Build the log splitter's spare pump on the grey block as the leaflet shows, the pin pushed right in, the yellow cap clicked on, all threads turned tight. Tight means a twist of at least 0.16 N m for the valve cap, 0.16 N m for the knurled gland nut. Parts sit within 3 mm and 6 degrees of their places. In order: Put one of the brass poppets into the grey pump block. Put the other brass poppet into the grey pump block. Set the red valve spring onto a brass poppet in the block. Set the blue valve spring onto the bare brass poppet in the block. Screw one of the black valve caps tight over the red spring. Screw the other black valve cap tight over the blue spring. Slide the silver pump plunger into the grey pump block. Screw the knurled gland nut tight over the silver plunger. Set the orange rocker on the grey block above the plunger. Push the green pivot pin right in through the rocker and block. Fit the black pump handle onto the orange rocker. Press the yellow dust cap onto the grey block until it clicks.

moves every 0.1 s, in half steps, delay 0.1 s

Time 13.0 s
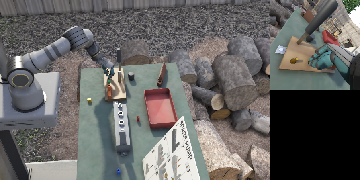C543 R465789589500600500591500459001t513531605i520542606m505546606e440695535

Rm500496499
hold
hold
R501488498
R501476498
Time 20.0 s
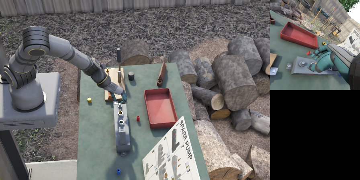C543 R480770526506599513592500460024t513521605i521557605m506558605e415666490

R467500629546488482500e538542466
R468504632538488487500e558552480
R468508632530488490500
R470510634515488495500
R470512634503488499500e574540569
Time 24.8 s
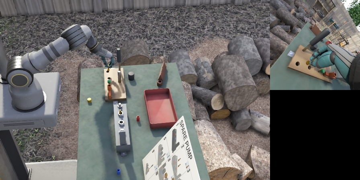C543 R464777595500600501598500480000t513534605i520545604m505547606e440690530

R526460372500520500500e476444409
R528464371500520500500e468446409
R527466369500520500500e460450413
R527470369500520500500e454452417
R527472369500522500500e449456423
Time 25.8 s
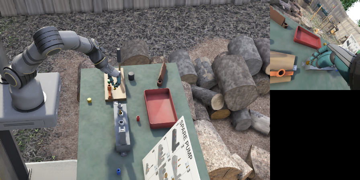C543 R476764541500600501588501453000t513534605i520545604m505547606e423670495

R528494367498520499500
R530502367500520500500t499504499i500500501m500495498
R528516371500520500500e477506461
R526532381500518500500e496520457
R519548404500514500500
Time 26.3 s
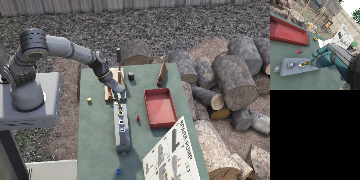C543 R481764514500600501581500441000t513533605i520545605m506547605e414667486

R511554440
R506546470498504499500
R504528491
R501512498
R500504500
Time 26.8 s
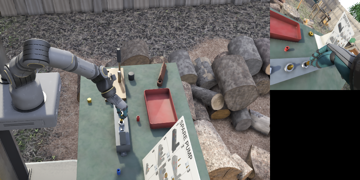C543 R484773501500600500577500436000t513533605i520545605m506547605e417672481

hold
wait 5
R500500500
R500504500
R499506502
R500508500
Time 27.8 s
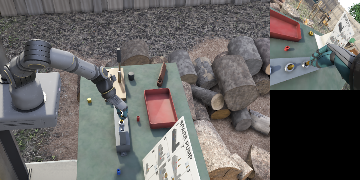C543 R484773501500600500577500436000t513533605i520545605m506547605e417673481

R500508500
R498510499
R498512499
R497514501
R497516501
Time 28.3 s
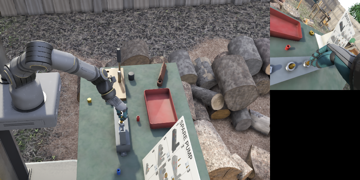C543 R484775502500600500577500436000t513533605i520545605m506547605e419674480

R497514501
R498514499
R500510500
R500508500
hold
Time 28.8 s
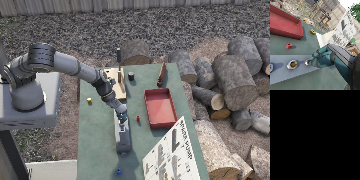C543 R483778502500600500577500436000t513533605i520545605m506547605e420675480

hold
hold
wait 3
R500500500
hold
hold
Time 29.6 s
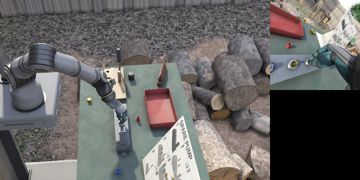C543 R483779502500600500577500436000t513533605i520545605m506547605e421676480

Rt499502499m500498499
Rt500501500m500499500
Rt500499500i500501500m500501500
Rt500498500i500502500m500502500
Rt500498500i500503500m500503500
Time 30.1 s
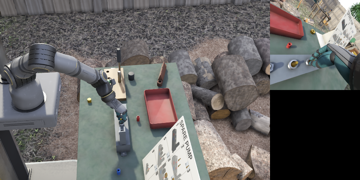C543 R483779502500600500577500436003t513532605i520546605m506548606e421676480

Rt500497500i500504500m500503500
Rt500492500i500508500m500508500
Rt500488499i500512500m500512499
Rm500509500
hold
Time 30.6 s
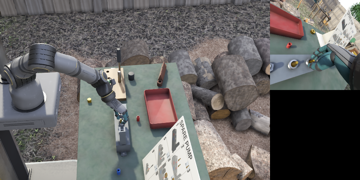C543 R483779502500600500577500436022t513522605i520556605m506558605e421676480

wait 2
R500498500
hold
R500488500
R500470500
R511462509500496500500e483482506
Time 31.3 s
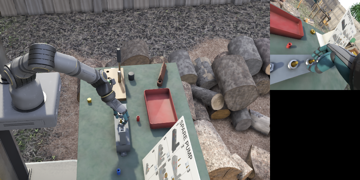C543 R483778502500600500577500436030t513518604i520560605m506561606e420675480

R530464523500490500500e495492507
R553486541502482501500e524518505
R572514557502474501500e552542506
R580542564500470500500e570562509
R578562564500468500500
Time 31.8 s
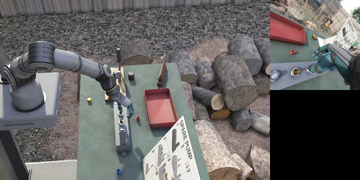C543 R490774507500600501582501443030t513518604i520560605m506561606e422676481

R562566551500474500500
R539564533500482500500
R519548516501490498500
R507528505
hold
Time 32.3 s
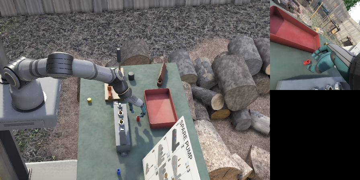C543 R502786517499600500590501457030t513518604i520560605m506561606e434688484

hold
hold
hold
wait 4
R503512499t500505500i500495500m500494500
R504524500
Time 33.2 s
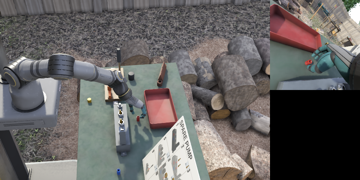C543 R502787517500600501591500458029t513518604i520560605m506560606e434689484

R504530500i500495500m500494499
R504528500t500504500i500495500m500494499
R503520499i500495500m500495500
Rt500503500i500495500m500495500
Rt500503500i500495500m500495500
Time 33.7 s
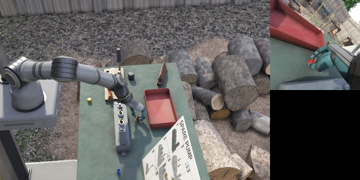C543 R502793517500600501591500457014t513525604i520552605m506551605e437693484

Rt500504500i500495500m500495500
Rt499500500i500494500m500499500
Rt499499500i500494500
Rt500503499i499499499m499498499
Rt501509498i499499499m499496499
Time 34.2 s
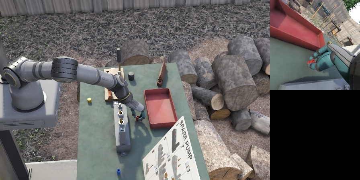C543 R503793517500600501591500457009t512525605i521545606m506548605e437693484

hold
Rt501507499
Rt500505499i499497499
Rm500496498
R498486499e495494496
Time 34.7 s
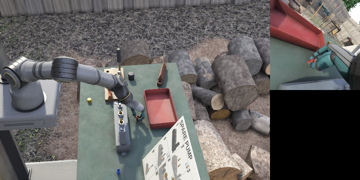C543 R503793517500600501591500457007t513527605i520547606m505547606e437693484

R494462500500504500500e485478494
R486430498500508500500e472454495
R475400497500516500500e459432501
R463382496499522502500e444416505
R450374495499526502500t500507498e431410511
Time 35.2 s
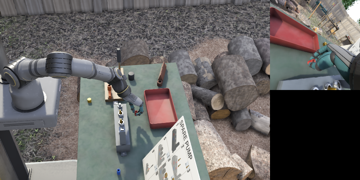C543 R500781517500600501588500453007t513527605i520547606m505547605e433687484

R431398494499526502500i499496498e430418513
R414440493499526502500t500508497m500496498e438434514
R417490492499522502500e462462508
R439526495499516502500
R467538495
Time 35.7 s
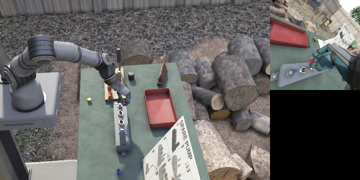C543 R485767516500600501578500438007t513527604i520546605m505547605e420672486

hold
R496514499
hold
hold
hold
hold
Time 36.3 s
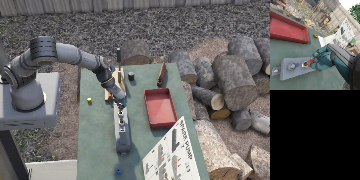C543 R483771516500600500577501436007t513527604i520546605m505547605e422673486

hold
hold
Rt499508498
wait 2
R501500498
R500500494
R500504494
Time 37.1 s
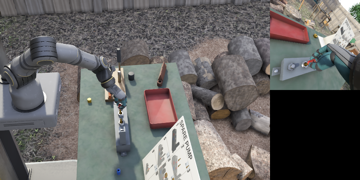C543 R483771516500600500577501436007t513527604i520546605m505547605e422673486

R500506494
R501510498
R501512498
R501512498
R500512500
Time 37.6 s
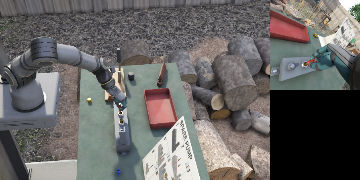C543 R483773515500600500577501436007t513527604i520546605m505547605e422673485

R500512500
R500512500
R501512498
R500512500
R501512498
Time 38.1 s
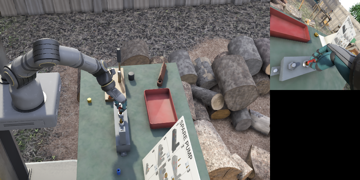C543 R483775515500600500577501436007t513527604i520546605m505547605e424675485

R501510498
R503508497
hold
R504502501
R500500504
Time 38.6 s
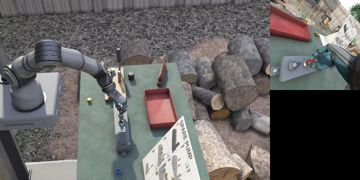C543 R483777514500600500577501436007t513527604i520546605m505547605e425676485

R499500504
R497500503
R496500499
R497500497
R500500496
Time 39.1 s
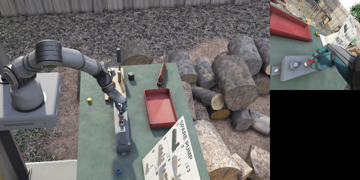C543 R483778515500600500577501436007t513527604i520546605m505547605e425676485

R502500494
R503502497
R502504501
R501508503
R501510503
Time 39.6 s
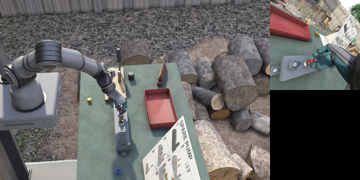C543 R483778515500600500577501436007t513527604i520546605m505547605e425676485

hold
R500506500
hold
hold
hold
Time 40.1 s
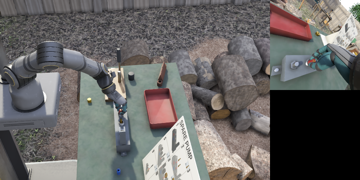C543 R483780515500600500577501436007t513527604i520546605m505547605e426678485

Rt500506498i500498499
Rt500502500i500499500m500499500
R501498498t500499500i500501500m500501500
Rt500499500i500501500m500501500
Rt500498500i500502500m500502500
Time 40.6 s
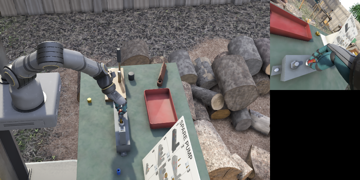C543 R483779515500600500577501436009t513526604i520547605m505548606e426678485

Rt500498500i500503500m500503500
Rt500495500i500508500m500508500
Rt500492500i500511500m500511500
Rt500495500
hold
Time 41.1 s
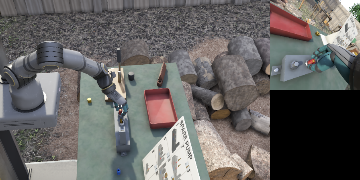C543 R483779515500600500577501436025t512520605i520557605m505557606e426677485

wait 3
R500498500
R500494500
R500478500e488490497
R501460496501502498500e475478497
R509442482507506494500
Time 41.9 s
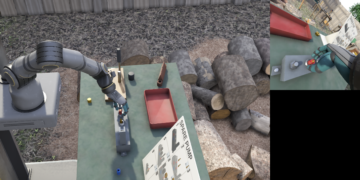C543 R483778515500600500577501436029t512518604i520560605m505560606e426677485

R519434464514512486500
R528434442525522476500
R533438425533530466500
R534446410535536460500e428476469
R536452400534540458500e437488464
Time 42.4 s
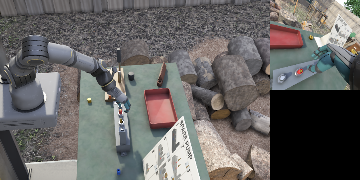C543 R487766507512599512570500428029t512518604i520560605m505560606e414669483

R536460389530544458500e448500462
R533468380524546462500e461510463
R526482372516548472500e476516464
R516496369507548481500e490522466
R500518371501548498500e505526472
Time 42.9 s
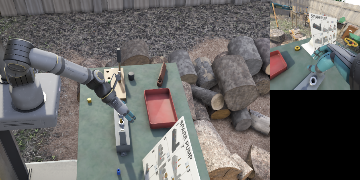C543 R495758485543587522545500411029t512518604i520560605m505560606e404669475

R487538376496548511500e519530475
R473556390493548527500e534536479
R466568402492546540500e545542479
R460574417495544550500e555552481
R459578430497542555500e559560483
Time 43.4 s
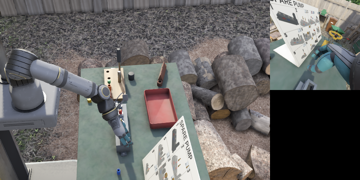C543 R492765459541591505512501401029t512518604i520560605m505560606e407675470

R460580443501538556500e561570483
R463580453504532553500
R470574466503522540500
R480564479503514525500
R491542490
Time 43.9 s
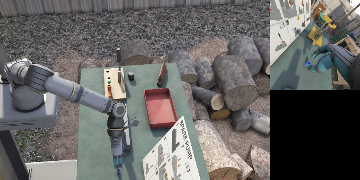C543 R483782447505600500485501401029t512518604i520560605m505560606e419689466

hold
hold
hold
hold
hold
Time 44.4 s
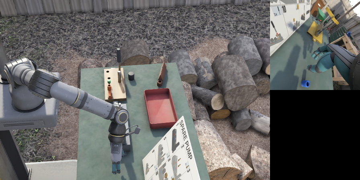C543 R482787445500600500482500402029t512518604i520560605m505560606e421693466

hold
hold
hold
R496480511500490500500
R491464527500480500500
R485450554500462500500
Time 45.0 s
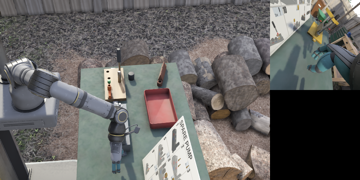C543 R481786446500600500485500401029t512518604i520560605m505560606e421692466

R479454578500446500500
R477480590500438500500e465446516
R477510590500436500500e479470509
R482538566501450503500
R491548539502466501500
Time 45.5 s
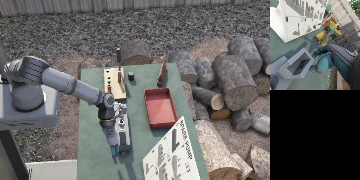C543 R477781462501600500523499403029t512518604i520560605m505560606e414681469

R496540516502482501500
hold
hold
hold
hold
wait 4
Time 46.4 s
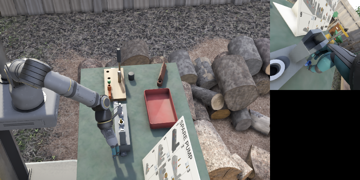C543 R476787465500600500534500406029t512518604i520560605m505560606e416683468

R500512500t500506500i500495500m500494500
R499524502
R499532502i500495500m500494500
R500530500t500504500i500495500m500494500
R500520500t500504500i500495500m500494500
Rt500504500i500495500m500494500
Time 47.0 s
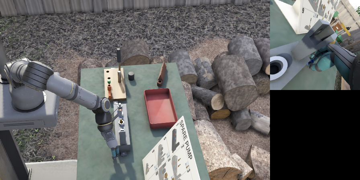C543 R476792465500600500534500406017t513524604i520554605m505553606e418686467

Rt500504500i500494500m500494499
Rt500505500i500494500m500494499
Rt500501500i500497500m500498500
Rt500506498i499498499m500498499
Rt501510496i499497498m499496497
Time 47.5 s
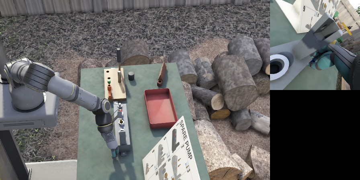C543 R476793465500600500534500406008t513527605i520548606m506547606e418687467

hold
hold
Rt500507498
hold
hold
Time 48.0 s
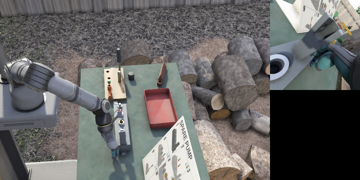C543 R476793465500600500534500406006t513529604i520548605m505547605e418687467

R500476500500498500500
R499450497500492500500e471464508
R496416494500482500500e446436517
R495392491500470500500e426416528
R495376502500462500500e414404547
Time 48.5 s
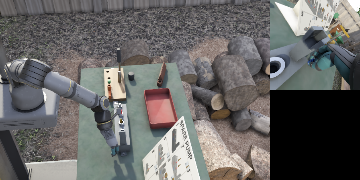C543 R476786465500600500538500407006t513529604i520548605m505547605e414682468

R497372518500458500500e414404564
R505382547500456500500e429418575
R513400574500454500500e446434575
R522426601500454500500e470454563
R528452617500454500500e490474546
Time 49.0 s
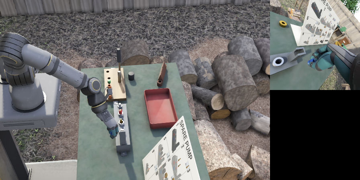C543 R476762470500600500563500422006t513529604i520548605m505547605e399664481

R532484625500456500500e513494520
R532510623502456501500e535510499
R526546606502458501500e555528477
R522570584502462501500e568542465
R513580553500472500500e565548462
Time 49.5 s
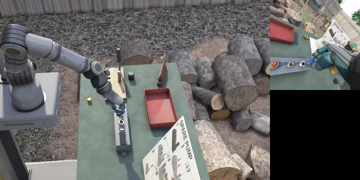C543 R482758495500600500584500446006t513529604i520548605m505547605e401662485

R506570528500482500500
R503546510
Rt499507498i499496498m501497499
hold
hold
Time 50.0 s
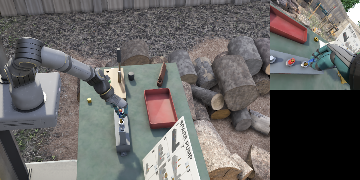C543 R483771502500600500591500458006t513529604i520548605m505547605e411670479

hold
hold
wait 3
R499500497
R500500496
R500504494
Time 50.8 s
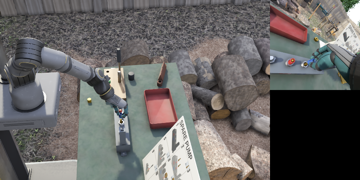C543 R483771502500600500591500458007t512528604i520548605m506547605e411670479

R500508496
R501512498
R500512500
R500512500
R500512500
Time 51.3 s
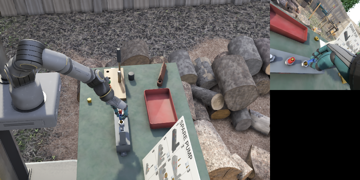C543 R483773501500600500591500458007t512528604i520548605m506547605e412671478

R500512500
R501514498
R501514498
R500514500
R500510500
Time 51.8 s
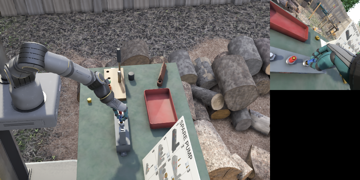C543 R483776501500600500591500458007t512528604i520548605m506547605e414673477

R501508498
R503506497
hold
R504502501
R500502504t501508498i499497499m499496498
